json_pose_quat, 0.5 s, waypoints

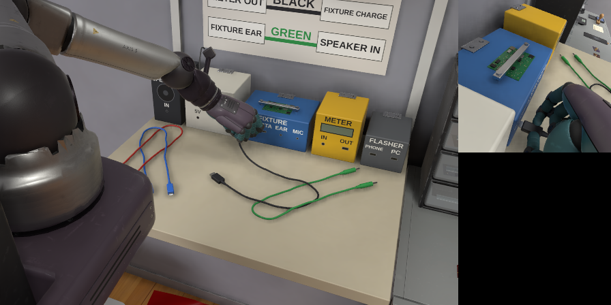R 627 -93 27, 36 -6 -93, -6 -100 4, 2, tips 17 34 106, 18 58 108, 6 45 62, -10 43 55, -22 42 51. Base. Camera -256 -306 579, 80 23 -55, 28 -96 1
{"arm": {"position": [0.627, -0.093, 0.027], "rotation": [0.025, 0.982, -0.024, 0.186], "gripper": 0.002, "thumb": [0.017, 0.034, 0.106], "index": [0.018, 0.058, 0.108], "middle": [0.006, 0.045, 0.062], "ring": [-0.010, 0.043, 0.055], "little": [-0.022, 0.042, 0.051]}, "base": [0.000, 0.000, 0.000]}

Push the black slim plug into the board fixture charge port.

{"arm": {"position": [0.632, -0.091, 0.028], "rotation": [0.041, 0.979, -0.082, 0.183], "gripper": 0.000, "thumb": [0.020, 0.051, 0.097], "index": [0.022, 0.041, 0.097], "little": [-0.022, 0.041, 0.051]}}
